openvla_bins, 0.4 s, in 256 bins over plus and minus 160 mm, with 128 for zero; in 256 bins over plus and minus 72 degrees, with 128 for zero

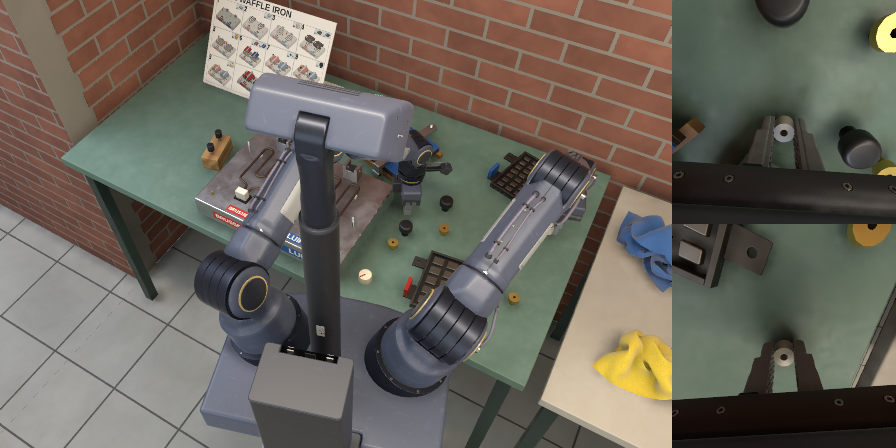R 555 12 1573, 2 61 79, 97 19 -17, 19. L 190 -45 1622, 1 61 79, 0 79 -61, 18. Base. Camera 2096, -1 -61 -79

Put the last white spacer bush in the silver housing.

63 109 101 128 120 118 0 110 80 76 128 130 130 0 128 128 128
